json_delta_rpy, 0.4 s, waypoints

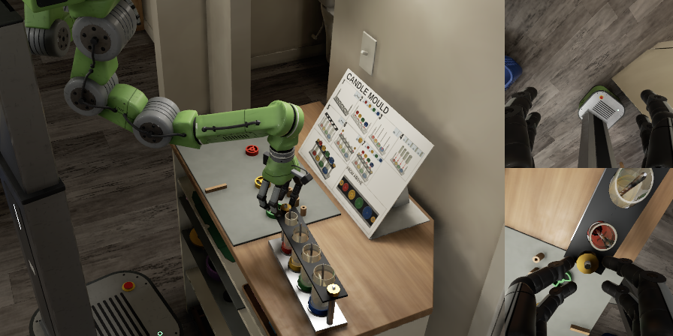R 367 -480 129, 0 0 -100, -96 -26 0, 34, tips 19 -25 147, 18 25 147, -18 25 147, -18 -25 147. L 363 479 249, 0 0 -100, 61 -79 0, 126, tips 18 74 147, 18 -74 147, -18 -74 147, -18 74 147. Base. Camera -372 -1475 1200, 44 66 -61, 84 -55 0

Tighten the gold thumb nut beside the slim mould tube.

{"right": {"rotation": {"roll": 0.4, "pitch": -0.2, "yaw": 0.0}, "grip": 0.06, "thumb": {"thumb_x": 0.0, "thumb_y": 16.8, "thumb_z": -5.3}, "index": {"index_x": 0.0, "index_y": -22.8, "index_z": -7.8}, "middle": {"middle_x": 0.0, "middle_y": -22.9, "middle_z": -7.9}, "ring": {"ring_x": 0.0, "ring_y": 22.8, "ring_z": -7.9}}, "left": {"position": {"x": -0.4, "y": -0.5, "z": 0.0}}, "base": {"forward": -0.1, "left": -0.3, "turn_left": 0.0}}
